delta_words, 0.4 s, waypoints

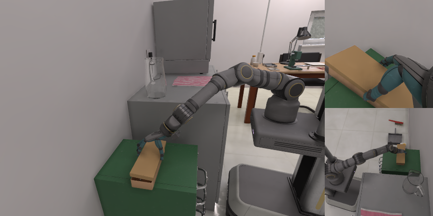R -70 439 536, -16 96 -22, -97 -11 22, 81, tips 12 -8 103, 19 88 104, 3 88 102. Camera 500, -2 40 92, 100 5 0

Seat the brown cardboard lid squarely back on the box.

R left 5 down 9 near 3 tipaway 0 close 13t500503501i500498501m500499500
